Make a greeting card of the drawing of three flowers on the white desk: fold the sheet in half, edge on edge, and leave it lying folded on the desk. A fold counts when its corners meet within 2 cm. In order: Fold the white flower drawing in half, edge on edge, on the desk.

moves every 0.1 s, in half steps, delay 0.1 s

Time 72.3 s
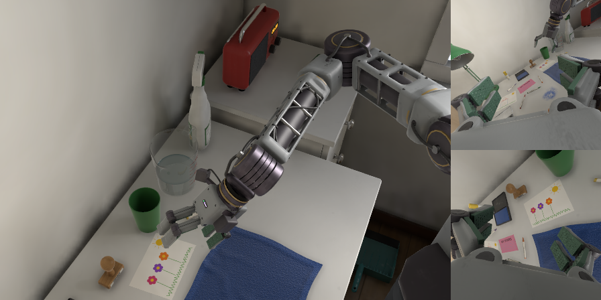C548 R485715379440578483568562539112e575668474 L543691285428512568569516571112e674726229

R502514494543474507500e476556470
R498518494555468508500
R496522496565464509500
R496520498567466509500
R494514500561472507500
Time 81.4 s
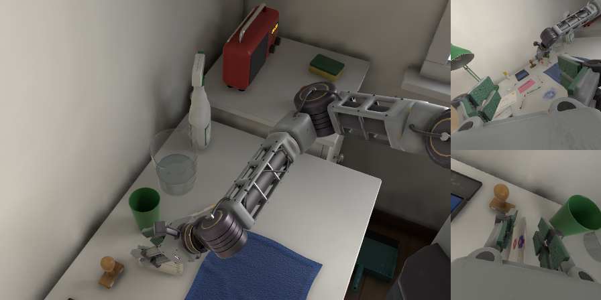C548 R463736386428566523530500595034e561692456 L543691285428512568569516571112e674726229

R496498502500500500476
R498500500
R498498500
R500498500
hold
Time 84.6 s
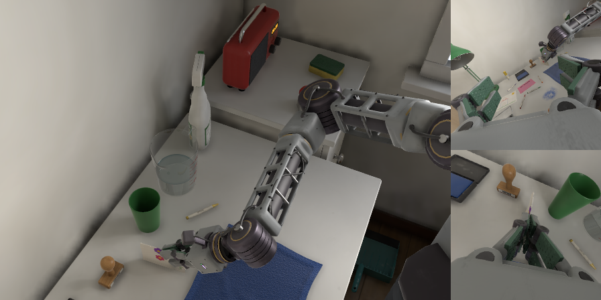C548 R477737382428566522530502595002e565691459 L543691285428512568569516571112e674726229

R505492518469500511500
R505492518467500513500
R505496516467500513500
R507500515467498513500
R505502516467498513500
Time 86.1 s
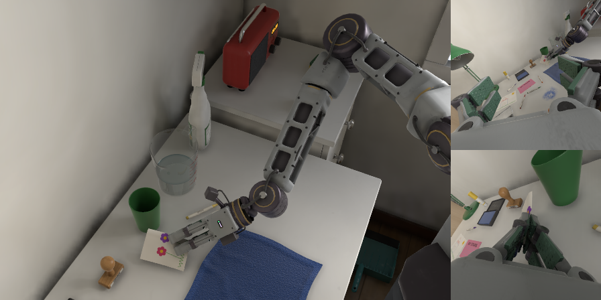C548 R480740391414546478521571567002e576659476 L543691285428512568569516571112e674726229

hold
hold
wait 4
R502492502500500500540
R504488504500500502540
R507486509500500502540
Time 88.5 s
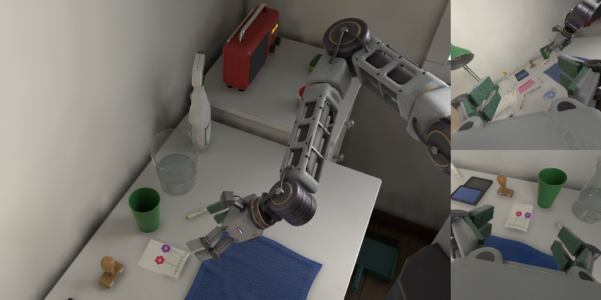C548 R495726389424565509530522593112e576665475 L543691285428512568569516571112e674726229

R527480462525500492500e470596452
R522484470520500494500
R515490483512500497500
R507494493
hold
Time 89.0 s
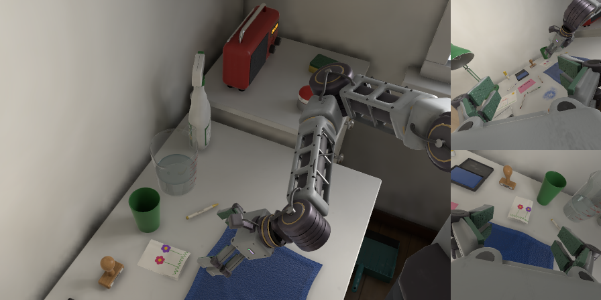C548 R501722382428566522530501595112e570686466 L543691285428512568569516571112e674726229

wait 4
R502498500
hold
R502498500502500500500
hold
hold
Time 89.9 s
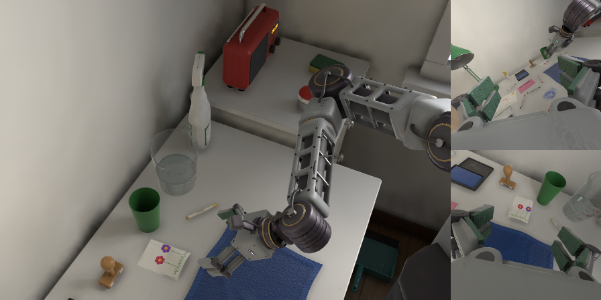C548 R501722382428566523530500595112e570687465 L543691285428512568569516571112e674726229

hold
hold
hold
hold
hold
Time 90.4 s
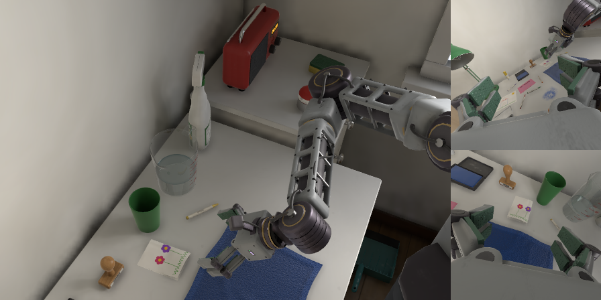C548 R501722382428566523530500595112e570687465 L543691285428512568569516571112e674726229

hold
hold
hold
hold
hold
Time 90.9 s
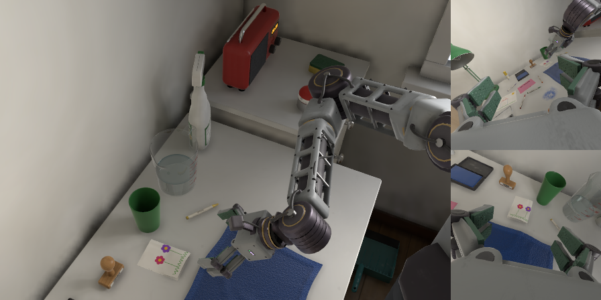C548 R501722381428566523530500595112e570687465 L543691285428512568569516571112e674726229

done
